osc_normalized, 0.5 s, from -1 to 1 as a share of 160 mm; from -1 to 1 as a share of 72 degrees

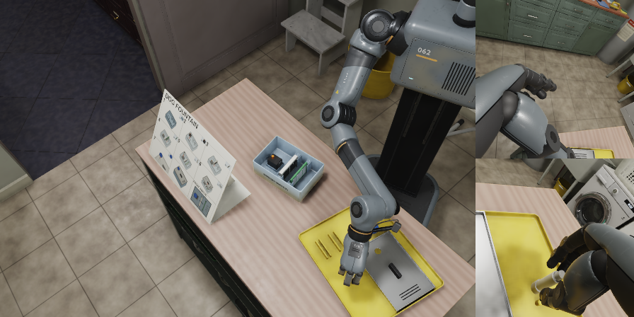R 679 -2 63, 1 -1 -100, 99 16 1, 29, tips 16 24 123, 26 69 125, 6 70 125, -13 40 66. L 414 309 396, 69 -45 -57, -32 -89 32, 96, tips 17 13 122, 29 -106 123, 6 -107 125, -18 -107 121. Camera 1154 7 1285, -45 -35 -82, -51 86 -9

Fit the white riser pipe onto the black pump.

[0.005, -0.005, -0.019, 0.005, 0.009, 0.000, 0.76, 0.001, 0.026, 0.000, -0.010, -0.050, 0.001, 0.000, -0.044, 0.000, 0.000, 0.000, 0.000, 0.000, 0.000, 0.000, 0.000, 0.000, 0.000, -1.00, 0.000, 0.000, 0.000, 0.000, 0.000, 0.000, 0.000, 0.000, 0.000, 0.000, 0.000, 0.000]
